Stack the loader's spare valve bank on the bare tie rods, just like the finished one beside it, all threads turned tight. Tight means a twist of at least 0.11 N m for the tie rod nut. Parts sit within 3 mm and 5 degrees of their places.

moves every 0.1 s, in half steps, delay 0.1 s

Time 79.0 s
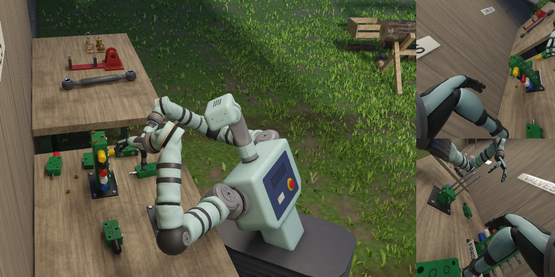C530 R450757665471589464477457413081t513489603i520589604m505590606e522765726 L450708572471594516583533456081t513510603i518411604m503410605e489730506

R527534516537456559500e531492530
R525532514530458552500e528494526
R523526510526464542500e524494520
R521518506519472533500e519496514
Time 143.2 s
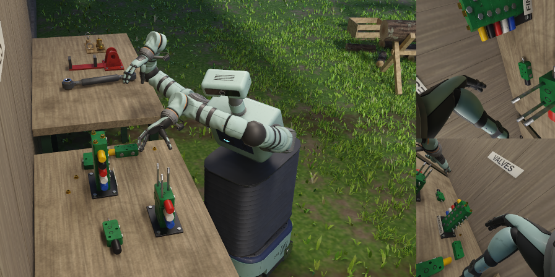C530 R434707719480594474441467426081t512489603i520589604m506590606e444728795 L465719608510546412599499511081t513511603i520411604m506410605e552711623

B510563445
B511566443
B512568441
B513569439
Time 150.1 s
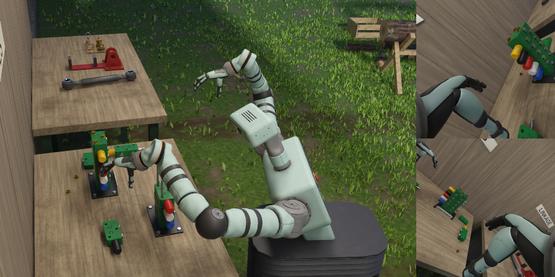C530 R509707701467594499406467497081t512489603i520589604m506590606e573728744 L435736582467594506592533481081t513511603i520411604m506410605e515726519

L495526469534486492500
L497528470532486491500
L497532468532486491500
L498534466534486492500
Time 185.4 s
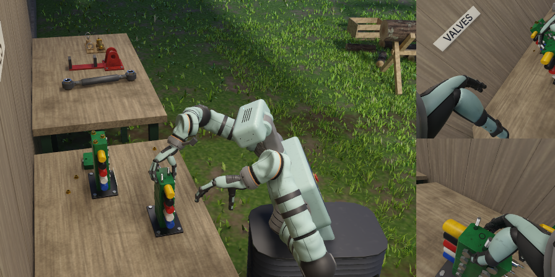C530 R474740592512590459404499470046t512510605i519569605m505569605e503727687 L515707520467594499594533503081t513511603i520412605m505410605e585728483

Rt500499500i499501500m500501500
Rt500499500i500501500m500502500
Rt500498500i500502500m500502500
Rt500490499i500509499m500508499
Rt501487499i500513499m500512499
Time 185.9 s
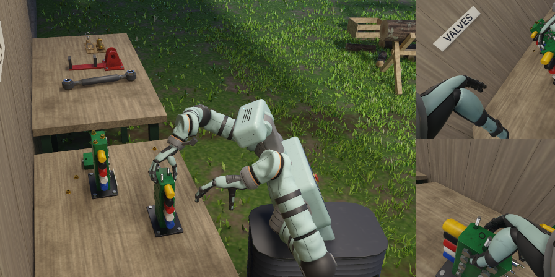C530 R474740593512590459404500470052t512507605i519572606m505572606e503727687 L515707520467594499594533503081t513511603i520412605m505410605e585728483

Rt501486499i500513499m500516499
Rt501489499i500508500m500511500
Rt500493499
Ri500503499
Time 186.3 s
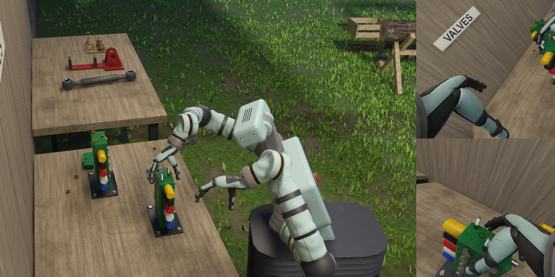C530 R475741593512591459404500470081t513493604i520587605m505588605e503727687 L515707520467594499594533503081t513511603i520412605m505410605e585728483

hold
hold
hold
hold
hold
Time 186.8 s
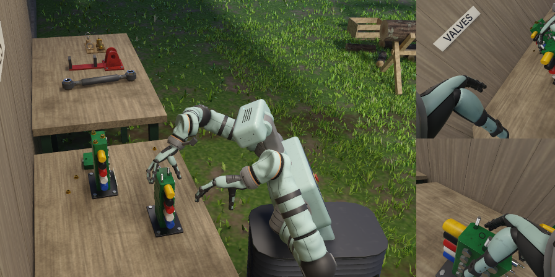C530 R475740593512591459404500470081t512489603i519586605m505589605e503727687 L515707520467594499594533503081t513511603i520412605m505410605e585728483

hold
hold
R502494502
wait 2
R501490506
R500476510
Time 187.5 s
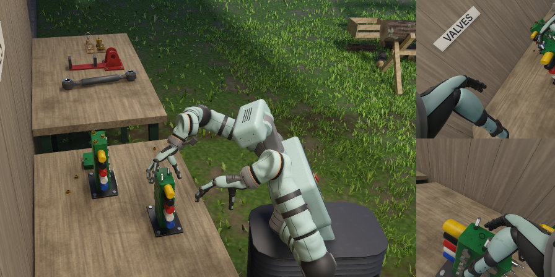C530 R475740593512591459405500470081t512489603i519586605m505589605e503727687 L515707520467594499594533503081t513511603i520412605m505410605e585728483

R500460510
R502448508
R502442508
R502444508
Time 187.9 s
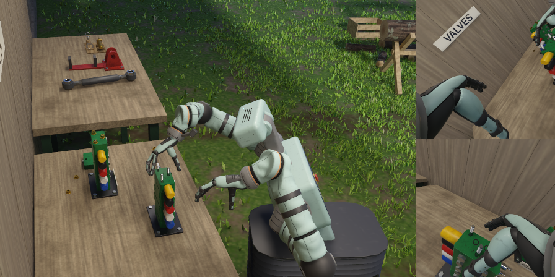C530 R474731594512591459405500470081t512489603i519586605m505589605e504723687 L515707520467594499594533503081t513511603i520412605m505410605e585728483

R501450506
R501458504
R503470504
R503484504
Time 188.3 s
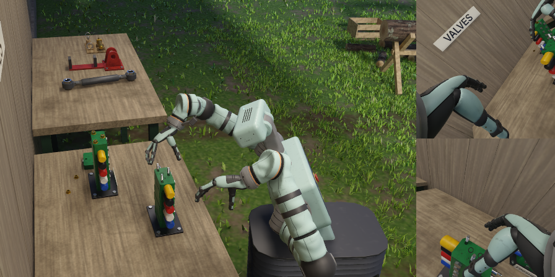C530 R474722595512590459404500470081t512489603i519587605m505589605e506718685 L515707520467594499594533503081t513511603i520412605m505410605e585728483

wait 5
R502498502
hold
hold
hold
hold
Rt500496499i500508497m500503499
Rt499489495i499516492m500510495
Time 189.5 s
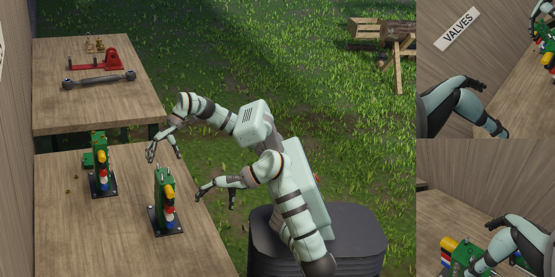C530 R474721595512591459404500470081t512489603i519587605m505589605e507717684 L515707520467594499594533503081t513511603i520412605m505410605e585728483

Rt500483490i499519488m499513492
Rt499484488i499518486m499518487
Rt500489491i499511490m499513490
Rt501493492
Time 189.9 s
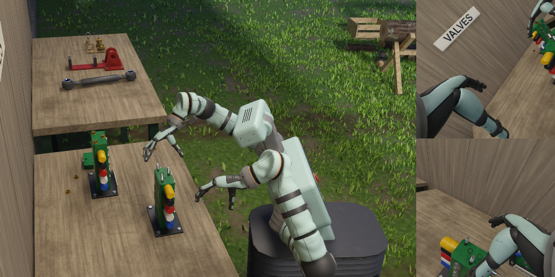C530 R474721595512590459404500470081t512476596i518605596m504602598e507717684 L515707520467594499594533503081t513511603i520412605m505410605e585728483

Rt501497496m499503497
hold
R502492502498500502500 L504492501e507492503
R507476503e509480502 L509478502500500502500e535470509
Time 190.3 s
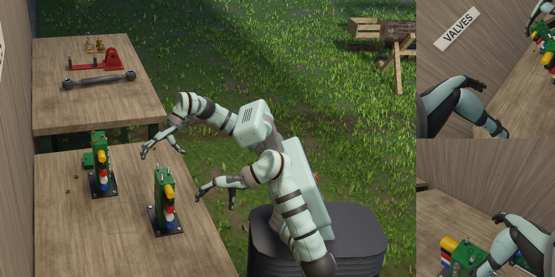C530 R474721595512590459404500470081t513469589i518610590m503610591e507717684 L515707520467594499594533503081t513511603i520412605m505410605e585728483

R511456504e519456502 L511460504e562438516
R513442503500500502500e522444498 L513444503e574414522
R509440502e521446494 L511440504500500502500e568406525
R500452502e517454494 L503450504e553414522
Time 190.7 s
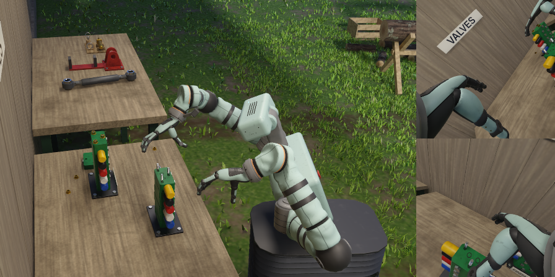C530 R475712595511591459405498470081t513469589i518610590m503610591e511708684 L517699520466594499594534503081t513511603i520412605m505410605e597716487

R494462501e515458495 L494458501500500500500e541420518
R494466501e513462495 L492462500e535422519
R497468503e513466495 L494466501e533424520
R497478503500500498500e510472498 L497476503500500500500e530428516
